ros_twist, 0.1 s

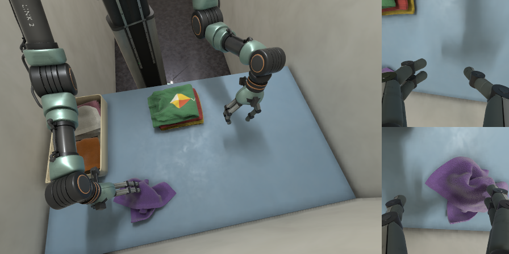R 575 -363 78, 6 8 -99, 8 99 9, 126, tips 0 -75 145, 12 74 146, -12 74 146. L 555 152 157, 17 -24 -96, 39 91 -16, 61, tips 0 39 146, 12 -38 147, -12 -38 147. Base. Camera 729 -149 760, -35 20 -92, 49 87 0

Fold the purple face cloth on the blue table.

right_twist: {linear: {x: -0.014, y: -0.040, z: 0.001}, angular: {x: -0.16, y: 0.02, z: 0.16}}
right_gripper: {position: 0.126}
right_thumb: {thumb_x: 0.000, thumb_y: 0.000, thumb_z: 0.000}
right_index: {index_x: 0.000, index_y: 0.000, index_z: 0.000}
right_middle: {middle_x: 0.000, middle_y: 0.000, middle_z: 0.000}
left_twist: {linear: {x: 0.000, y: 0.000, z: 0.000}, angular: {x: 0.00, y: 0.00, z: 0.00}}
left_gripper: {position: 0.061}
left_thumb: {thumb_x: 0.000, thumb_y: 0.000, thumb_z: 0.000}
left_index: {index_x: 0.000, index_y: 0.000, index_z: 0.000}
left_middle: {middle_x: 0.000, middle_y: 0.000, middle_z: 0.000}
cmd_vel: {linear: {x: 0.000, y: 0.000}, angular: {z: 0.00}}
